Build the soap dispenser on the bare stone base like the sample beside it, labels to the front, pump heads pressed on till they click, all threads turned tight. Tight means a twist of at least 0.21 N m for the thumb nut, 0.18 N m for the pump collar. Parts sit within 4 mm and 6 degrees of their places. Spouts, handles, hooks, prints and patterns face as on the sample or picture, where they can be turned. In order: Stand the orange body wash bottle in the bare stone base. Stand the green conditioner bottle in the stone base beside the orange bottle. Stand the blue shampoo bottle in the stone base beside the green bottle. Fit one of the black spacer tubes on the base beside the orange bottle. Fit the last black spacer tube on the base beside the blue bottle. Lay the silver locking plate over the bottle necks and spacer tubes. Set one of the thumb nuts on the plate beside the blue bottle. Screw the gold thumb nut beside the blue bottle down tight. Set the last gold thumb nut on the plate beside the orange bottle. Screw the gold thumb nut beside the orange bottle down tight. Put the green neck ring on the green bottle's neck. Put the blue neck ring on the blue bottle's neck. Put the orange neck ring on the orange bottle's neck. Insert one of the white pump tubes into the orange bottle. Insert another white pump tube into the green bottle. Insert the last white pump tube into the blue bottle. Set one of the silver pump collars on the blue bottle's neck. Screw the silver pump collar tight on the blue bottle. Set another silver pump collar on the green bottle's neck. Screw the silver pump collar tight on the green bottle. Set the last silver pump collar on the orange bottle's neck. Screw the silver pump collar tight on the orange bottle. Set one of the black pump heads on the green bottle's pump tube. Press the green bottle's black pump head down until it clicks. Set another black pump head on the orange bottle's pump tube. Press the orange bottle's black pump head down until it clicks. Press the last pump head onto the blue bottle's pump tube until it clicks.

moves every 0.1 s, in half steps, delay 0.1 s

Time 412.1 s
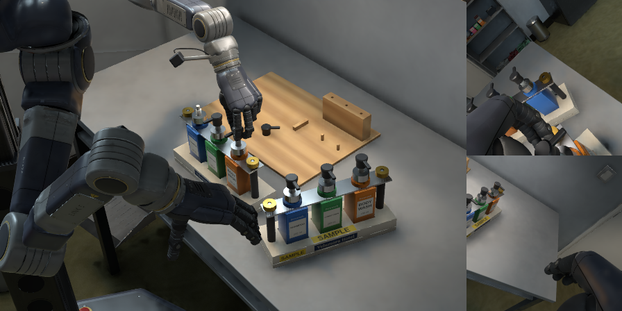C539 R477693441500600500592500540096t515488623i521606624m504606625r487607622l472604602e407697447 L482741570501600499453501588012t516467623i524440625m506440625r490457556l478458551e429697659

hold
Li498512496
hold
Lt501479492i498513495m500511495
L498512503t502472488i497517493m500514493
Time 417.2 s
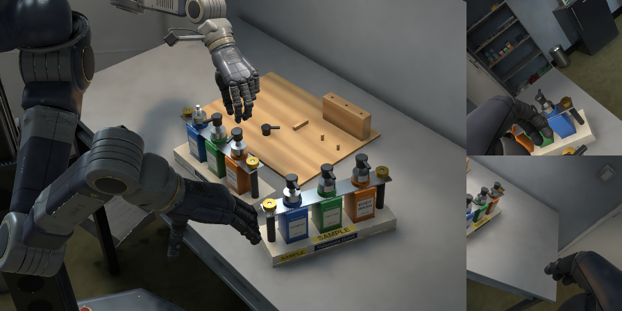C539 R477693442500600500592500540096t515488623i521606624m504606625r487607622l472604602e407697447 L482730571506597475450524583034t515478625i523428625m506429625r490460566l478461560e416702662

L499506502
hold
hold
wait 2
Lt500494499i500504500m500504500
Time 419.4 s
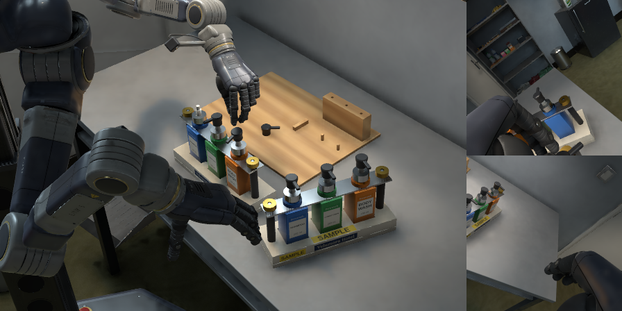C539 R477693441500600500592500540096t515488623i521606624m504606625r487607622l472604602e407697447 L482732571506597475450525583000t515459625i524449626m506448625r490460566l478461560e415702662

L498510503t503476489i497512494m499511494r500500498l501500497
L495516504t503473486i496514493m499513493r500500497
L495518504t502483492i497509496m500508496r500500497l501499497
L498516503t501493498i498504499m501502499r500500497l501499498
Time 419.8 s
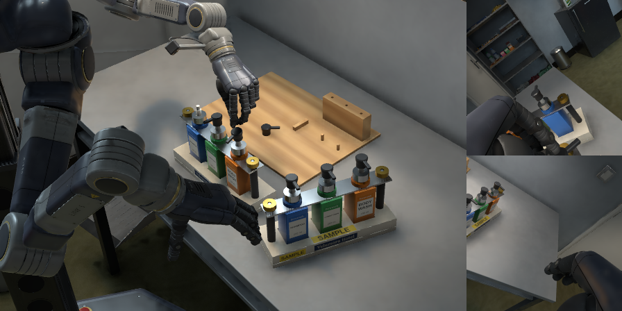C539 R477693441500600500592500540096t515488623i521606624m504606625r487607622l472604602e407697447 L482735571506596474450525583000t515454622i525451625m505451624r490460563l479461557e414703662

L499512502t500502500i499501500m500499501r500500497l500500498
L496514502t500494498i497505498m500502499r500500497l500500498
L496520502t502480490i495513494m499510494r500499498l500500498
L497524501t505467481i494520490m498517490l500499498
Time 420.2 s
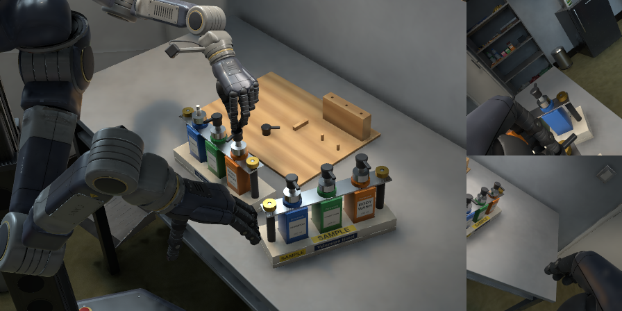C539 R477693441500600500592500540096t515488623i521606624m504606625r487607622l472604602e407697447 L482737572507596474450526583000t515454622i523449626m506451623r491460560l479460554e413704661

L498526499t505466479i495521489m498516490r499499498
L498530499l500499498
L498534499r500499498
L497532498
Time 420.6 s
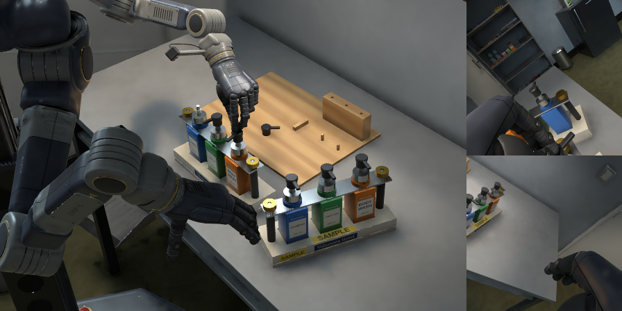C539 R477693442500600500592500540096t515488623i521606624m504606625r487607622l472604602e407697447 L482738572507596473450527583000t515452622i523450625m506451623r490459558l479459552e412705661

L496532499r500499499
Lr499499499
hold
Lr500499499
L496530499
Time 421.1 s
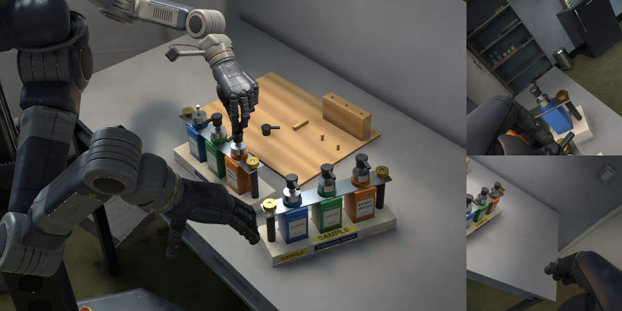C539 R477693441500600500592500540096t515488623i521606624m504606625r487607622l472604602e407698447 L482738572508596473450527582000t515452622i523450625m506451623r490458556l478459551e412705661

L496520499
L496510499
L497498498e511490505
L496486499
L496476499
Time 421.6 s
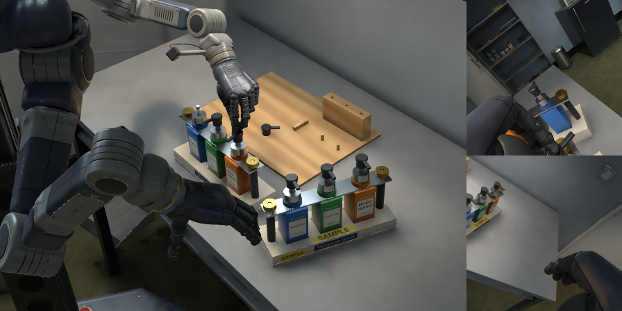C539 R477693441500600500592500540096t515488623i521606624m504606625r487607622l472604602e407698447 L482738572507596475450525583000t515452622i523450625m506452623r490457556l478459551e413704661

L494470501t505470481i495519490m498515491
L496472502t503481489i497511494m499507495r500501502l500500501
L499478502t501505499i501492500m500491500r500501503l500501503
L497486501t500522503i501483501m500480502r500502508l500501505
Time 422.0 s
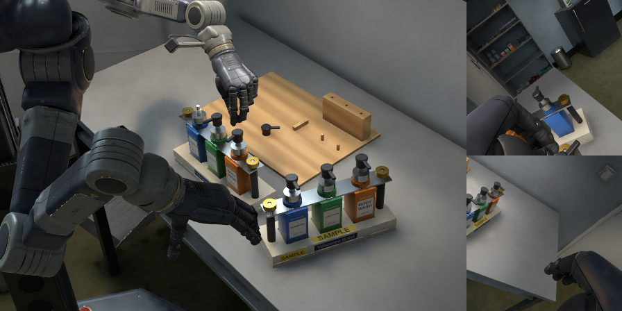C539 R477693441500600500592500540096t515488623i521606624m504606625r487607622l472604602e407697447 L482732572506597475450525583000t515452621i524449625m506451623r490458557l478459552e415702663

Lt499524503i501483500m501480502r500501505l500501504
Lt499519503i500488500
L499500502r500500502l500500502
hold
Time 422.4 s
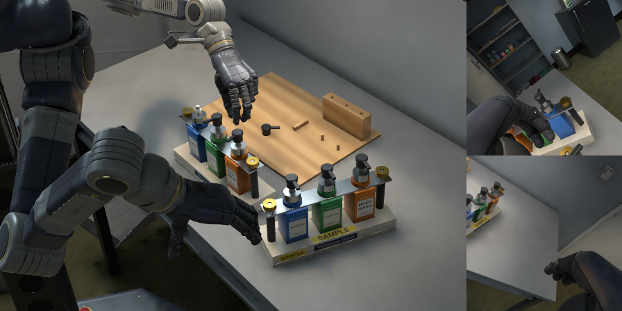C539 R477693441500600500592500540096t515488623i521606624m504606625r487607622l472604602e407697447 L482731572506597475450525583027t515474624i525432625m506431625r490459563l478460556e415702663

Lr500500502l500500502
L497490501502498501500r500500502
L497474501503492502500
L498472499508484506500l501501501
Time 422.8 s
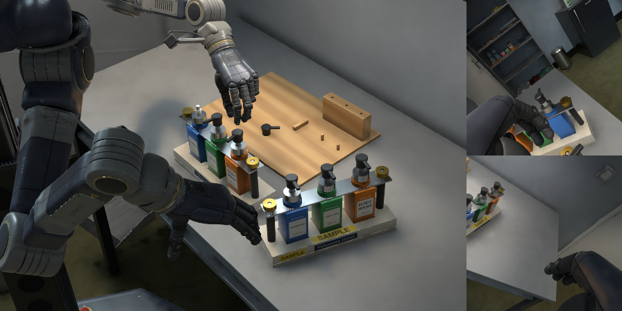C539 R477693441500600500592500540096t515488623i521606624m504606625r487607622l472604602e407697447 L482729572506597475449524583032t515477624i524430625m507430625r490460566l478460558e417701663

L498486496513472509500
L499498494516464511500
L499506494518460510500
L501514496519460508500t500501500i500498500m500499500
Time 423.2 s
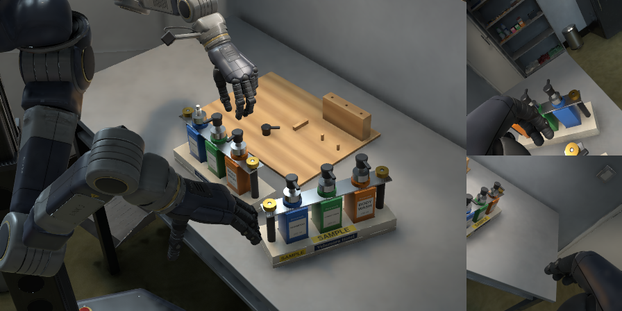C539 R477693441500600500592500540096t515488623i521606624m504606625r487607622l472604602e407697447 L482727571503599485433514573032t515477624i524430625m507430625r490460566l479461559e422700661

L501518496517460507500
L501524496514468505500
L498530499509482501500t500501500
L497526501504492501500e502506494
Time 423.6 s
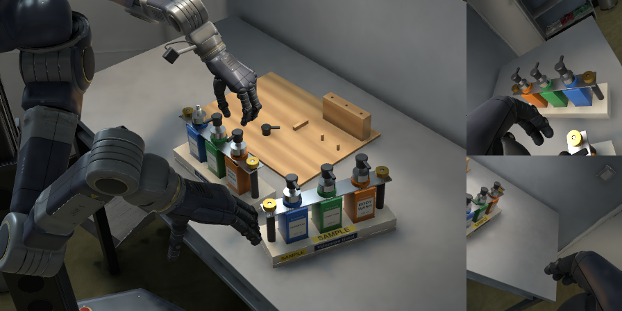C539 R477693441500600500592500540096t515488623i521606624m504606625r487607622l472604602e407697447 L483731570500600498415501553034t515477624i524428625m507429625r490460566l479461559e429702654

L496512502
hold
hold
hold
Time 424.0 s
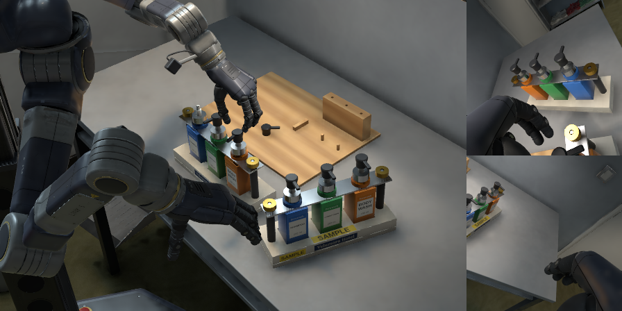C539 R477693441500600500592500540096t515488623i521606624m504606625r487607622l472604602e407698447 L483734570500600500413500550034t515478624i524428625m507429625r490460566l479461559e429703653

L496506499500490500500
L494514501500482500500
L494524501
L496530502
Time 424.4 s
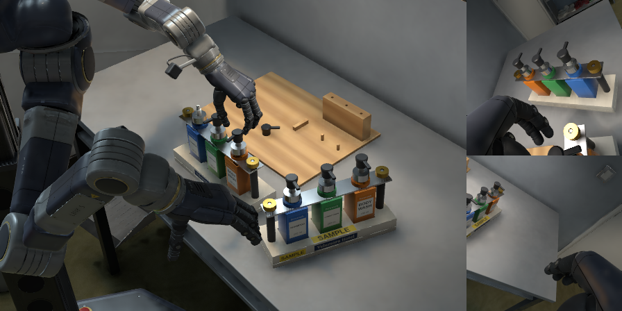C539 R477693441500600500592500540096t515488623i521606624m504606625r487607622l472604602e407698447 L482737570500600500410500543034t515478624i524428625m507429625r490460566l479461559e427706651

L498528503
L499522502t500495500i499505500m500504500
L497512501500498500500
Lt500495500i500505500m500504500
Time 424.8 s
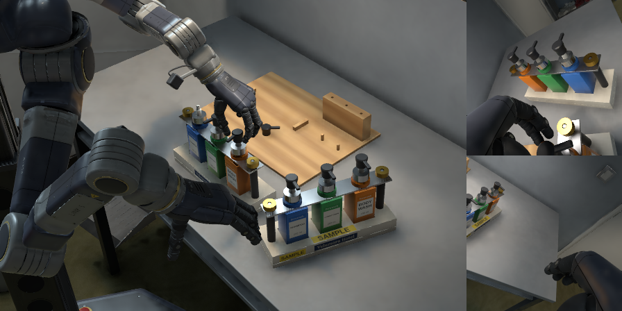C539 R477693441500600500592500540096t515488623i521606624m504606625r487607622l472604602e407698447 L482742570500600500409500542028t515474624i523432626m507432625r490460566l479461559e425708651

Lt500495500i500505500m500504500
Lt500496500i500505500m500504500
Lt500496500i500506500m500504500
Lt500498500i500506500m500505500
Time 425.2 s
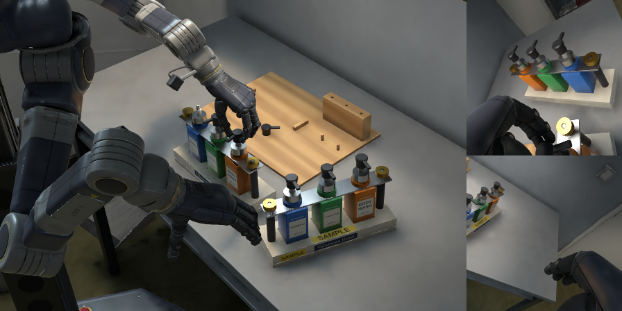C539 R477693441500600500592500540096t515488623i521606624m504606625r487607622l472604602e407698447 L482742570500600500409500542019t515471625i524437626m507436625r490460566l479461559e425708651

Lt500497499i500502499m500501500
Lt501490497i499503498m499503498r500500498l500500499
L498500503500502500500t502482494i499506497m499505497r500500497l500500497
L498500503500512500500t503475491i498512496m499511495
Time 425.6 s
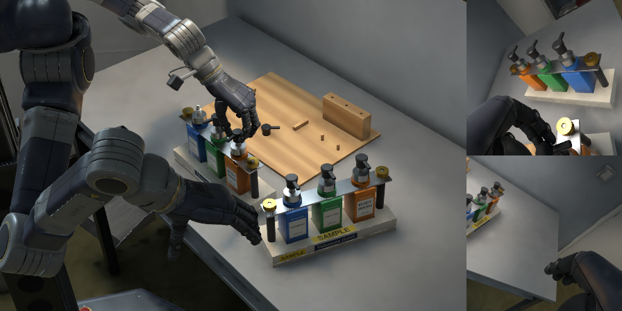C539 R477693441500600500592500540096t515488623i521606624m504606625r487607622l472604602e407698447 L482742570500600500409500542016t515469624i524438625m506437625r490460565l479461559e425708651

L499500502500522500500t503474490i498513496m500512495r500500497l501499497
L499498502500524500500i498514495r500500497e510476521
L498498503498524499500t501475490m500512495l501499498
L497498501498526499500r500500497l500500498
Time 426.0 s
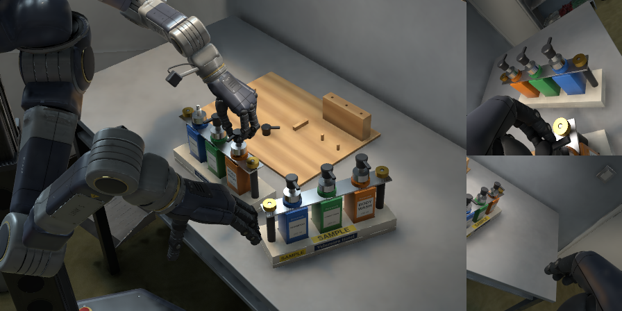C539 R477693441500600500592500540096t515488623i521606624m504606625r487607622l472604602e407697447 L482743570500600500418500557013t517467624i525439625m506438624r490460561l479460555e425704655

L497498501500524500500i497513495l500500498
L497498501500514500500
Lt499475490r499499497l500499498
hold
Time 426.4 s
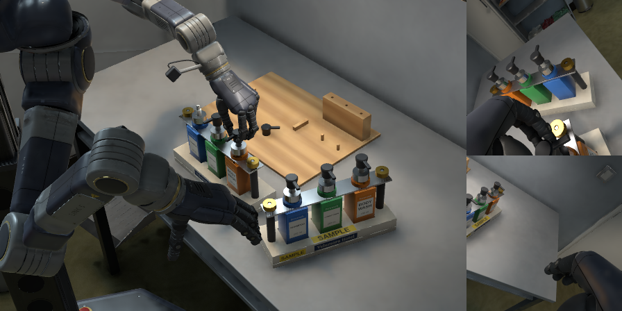C539 R477693441500600500592500540096t515488623i521606624m504606625r487607622l472604602e407697447 L482743570500600500425500566013t517467624i525439625m506438624r491460559l479460553e427701657

hold
hold
Lr500498499l500499499
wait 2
L497498501500510500500
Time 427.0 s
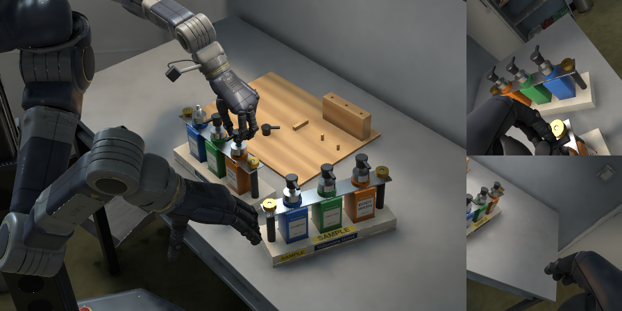C539 R477693441500600500592500540096t515488623i521606624m504606625r487607622l472604602e407697447 L482743570500600500425500566013t517467624i524439625m506438624r490458556l478458551e427701657

L497500501500516500500
L497500501500512500500
Lt498475489
hold
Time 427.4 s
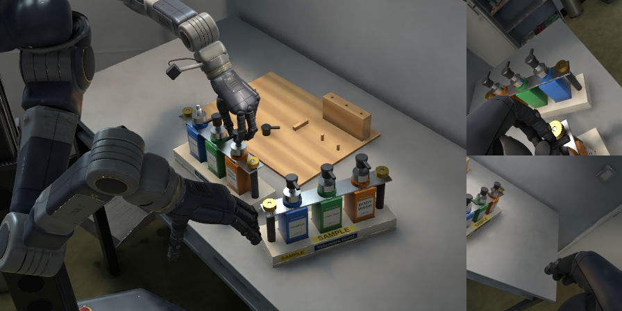C539 R477693441500600500592500540096t515488623i521606624m504606625r487607622l472604602e407697447 L482743570500600500430500572013t517467624i524439625m506438624r490457556l478458551e428699658

hold
L496500502500498500500t499487496i498507498m500506498
Lt501500500i500499500m500501500
Lt501501500i500498500m500499500
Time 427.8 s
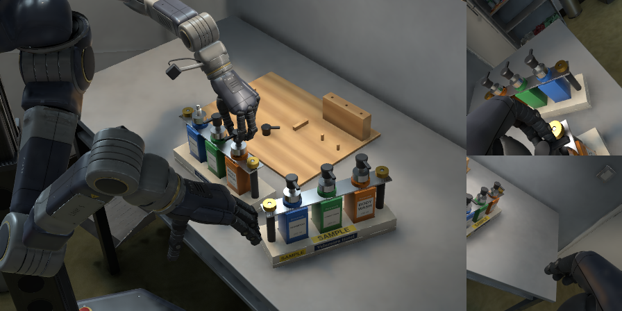C539 R477693441500600500592500540096t515488623i521606624m504606625r487607622l472604602e407697447 L482743570500600500430500571014t516468624i524439625m506438625r490457556l478458551e427699658

L499500502500502500500t500502500i500497500m500497500
Lt500503500i500497500m500496500
L499496502t499508500i500492500m500492500r500501502l500501501
L504478508498492499500m500494500r500503503l501503503
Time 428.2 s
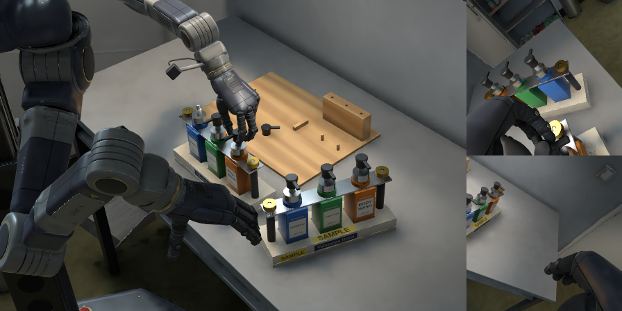C539 R477693441500600500592500540096t515488623i521606624m504606625r487607622l472604602e407697447 L482743570500600500430500572022t517471624i524435625m506434625r490457556l478458551e428699658

L510464517498480499500t499504500i500496500m500498500r500502506l500501504
L523480533500462500500t499502500i499498500m500499500r500501504l500501503e497504498
L539504546500446500500r500500503l501501505e490518490
L544516552500438500500r500500502e485528483
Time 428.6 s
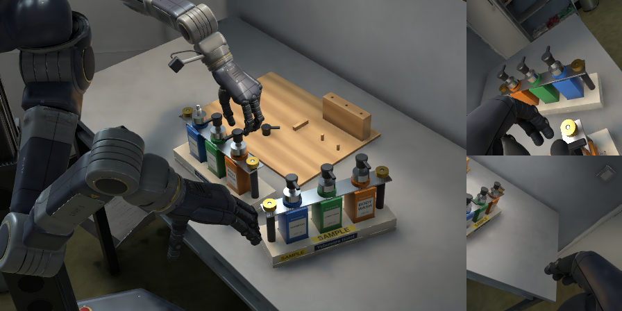C539 R477693441500600500592500540096t515488623i521606624m504606625r487607622l472604602e407698447 L486738575500600500417500555033t515477624i524429625m506429625r490460562l478460555e426701658

L543518554501436498500r500500502l501500504
L540518555501436498500r500500502l500500502
L534518556500438500500r500500502
L529518557502438501500r500500502e503518475
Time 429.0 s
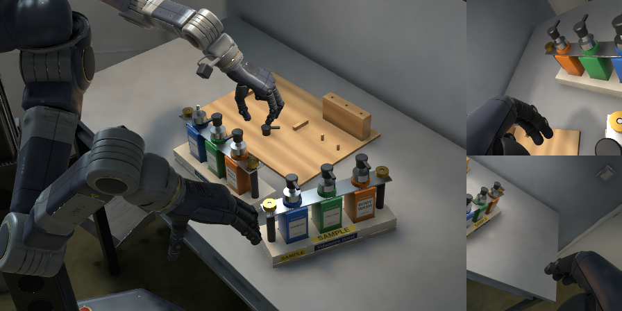C539 R477693441500600500592500540096t515488623i521606624m504606625r487607622l472604602e407697447 L495742585500600500401500516034t515478624i523429625m506428625r490460564l479461559e424706654

L522518556503436499500e506514477
L515518559501436498500e502516477
L508518562500438500500e498516479
L500518563500438500500e499514480
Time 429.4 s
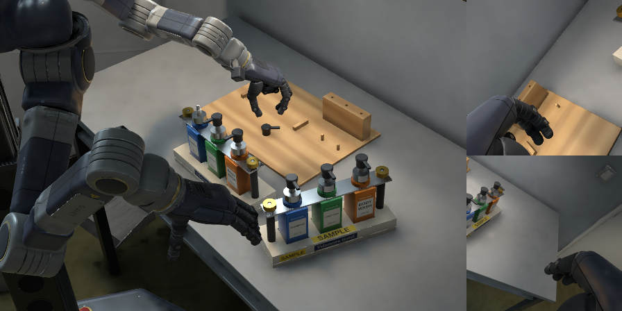C539 R477693441500600500592500540096t515488623i521606624m504606625r487607622l472604602e407698447 L501747600500600500407500462034t515478624i523429625m506428625r490460566l479461560e424711647

L496516565501436498500e498512482
L490518566501438498500e497510483
L485522567502438501500e496510485
L482536568500438500500e495512482
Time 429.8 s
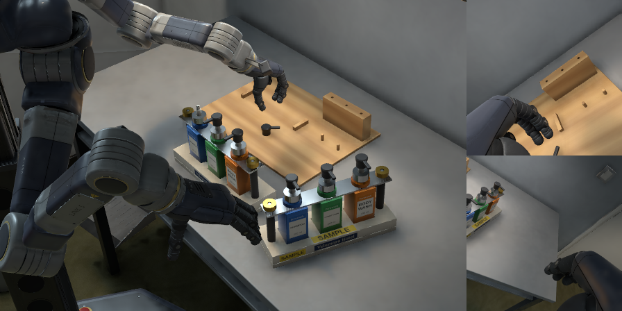C539 R477693441500600500592500540096t515488623i521606624m504606625r487607622l472604602e407697447 L500750612500600500431500427034t515478624i523429625m506428625r490460566l479461560e423713644

L483554563500440500500e493514483
L487574550500454500500e494514481
L492586533500470500500e494512481
L495574518500486500500e496508485
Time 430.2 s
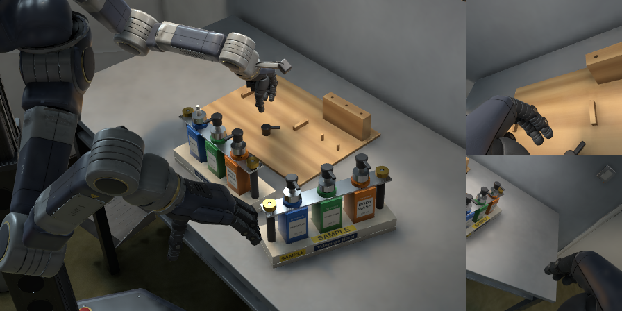C539 R477693441500600500592500540096t515488623i521606624m504606625r487607622l472604602e407698447 L497762625500600500468500405034t515478624i523429625m506428625r490460566l479461560e421716640

L497552505500496500500
L497526501
hold
hold
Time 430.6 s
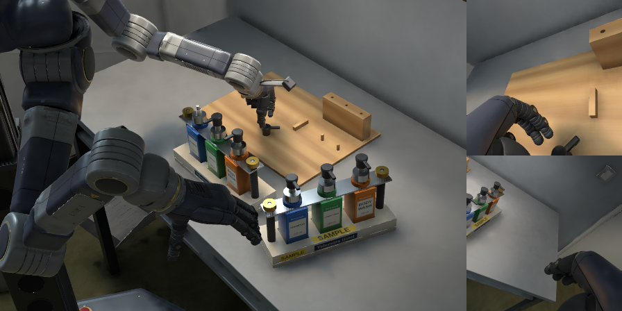C539 R477693441500600500592500540096t515488623i521606624m504606625r487607622l472604602e407697447 L497775627500600500474500403034t515478624i523429625m506428625r490460566l479461560e420717638

hold
L501506503501490498500
L501514503501482498500
L499524502500488500500
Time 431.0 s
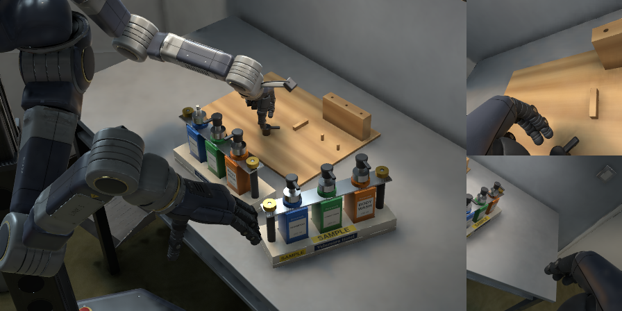C539 R477693441500600500592500540096t515488623i521606624m504606625r487607622l472604602e407697447 L497776628500600500479500402034t515478624i523429625m506428625r490460566l479461560e421717637

L499532502500496500500
L499530502
L499520502t500497500i500503500m500503500
L497510501500498500500t500496500i500504500m500504500
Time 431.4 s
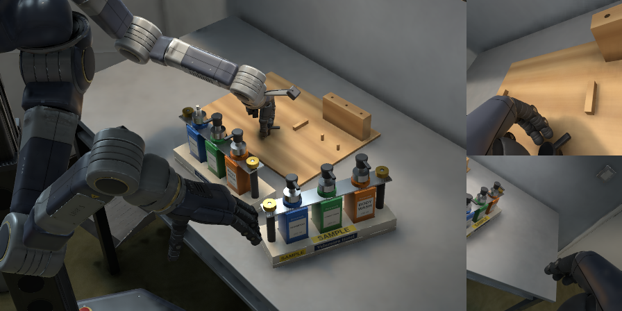C539 R477693441500600500592500540096t515488623i521606624m504606625r487607622l472604602e407697447 L497782628500600500483500402033t515477624i523429625m506429625r490460566l479461560e423718635

Li500504500m500504500
Lt500497500i500504500m500504500
Lt500497500i500504500m500504500
L498498503500502500500i500504500m500504500
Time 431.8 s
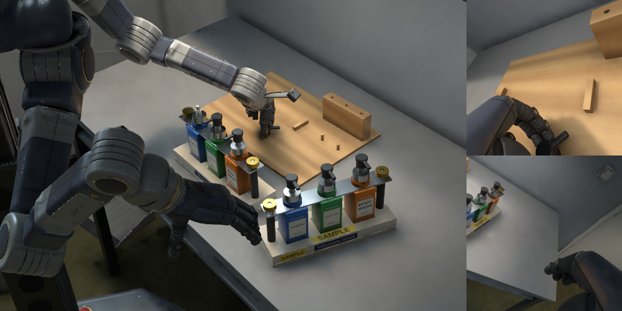C539 R477693441500600500592500540096t515488623i521606624m504606625r487607622l472604602e407697447 L497783628500600500484500401023t515473624i523435625m506435625r490460566l479461560e423718635

Lt500497500i500504500m500504500
L497500501t500497500i500504500m500504500
Lt500501500i500504500m500504500
Lt500498500i500501500m500501500
